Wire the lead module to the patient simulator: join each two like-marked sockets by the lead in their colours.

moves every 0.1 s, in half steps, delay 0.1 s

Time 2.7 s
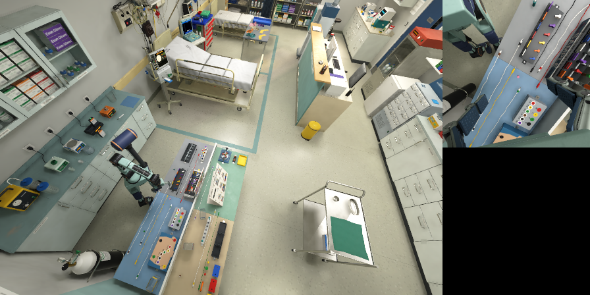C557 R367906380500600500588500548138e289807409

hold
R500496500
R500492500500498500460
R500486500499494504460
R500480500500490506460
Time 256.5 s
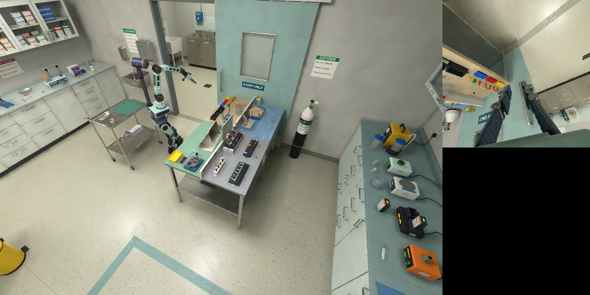C543 R405802921551577539440500580028e304721842

B542522432
B545523427
B547524425
B548525423
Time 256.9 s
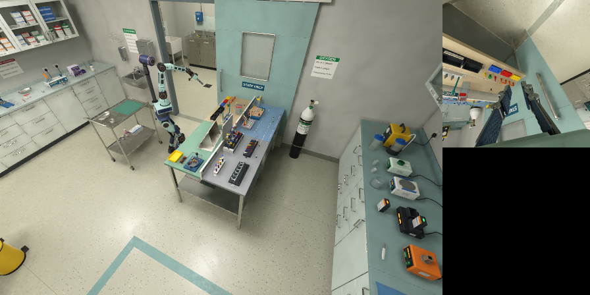C543 R429803914557577528456500590028e313721853

B550526419
B550526419
B551526418
B552527417
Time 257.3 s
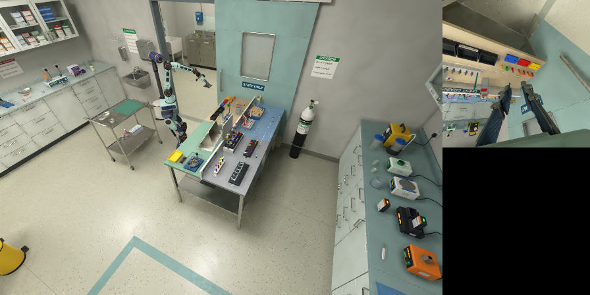C543 R460802895563577512482500598028e334721870

B551526418
B549525421
B547525423
B545524426
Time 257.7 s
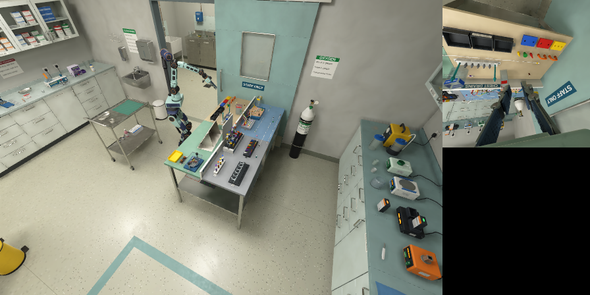C543 R480802875564577498504500600028e349721877

B543523430
B540521436
B537520440
B534518444
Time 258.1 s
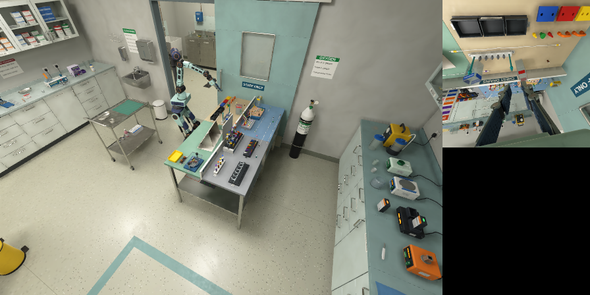C543 R496803850562577483526500596028e372721882

B530517451
B525514459
B521512465
B517510472
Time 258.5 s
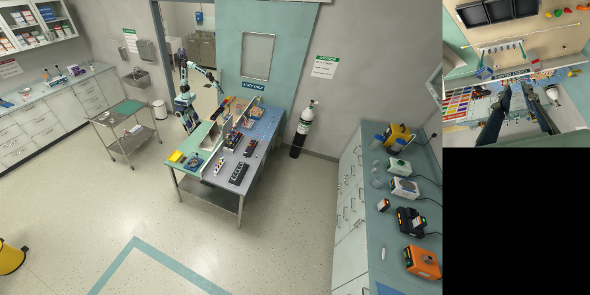C543 R503803833559577475539500592028e384721882

B512507480
B507504488
B503502495
hold
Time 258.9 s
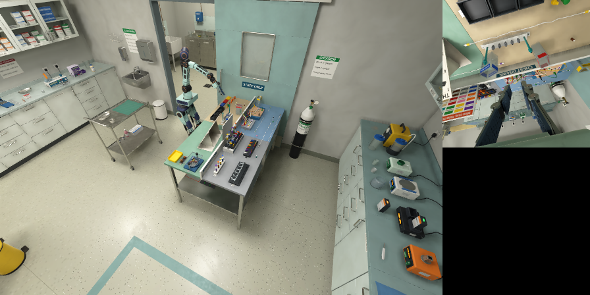C543 R504803828558577472543500590028e388721882

hold
hold
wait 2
R502504502502502500500
R504510504504502500500
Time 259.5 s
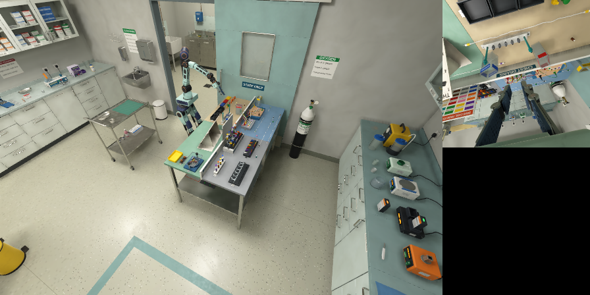C543 R504803828558577472543500590028e388721882

R509518513508506503500
R512526523514510505500
R519532534519514508500
R526538545523518508500
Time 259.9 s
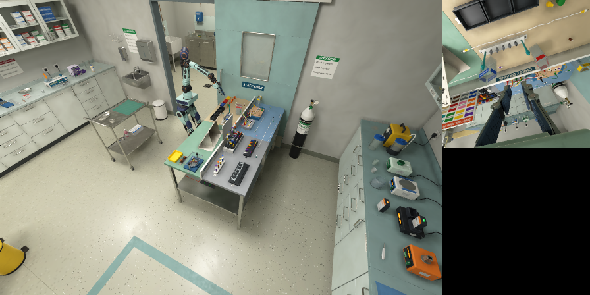C543 R507807832554581475548494587028e393722880

R531540551525520508500
R533542555527522509500
R533542555529522509500
R533542557529522509500
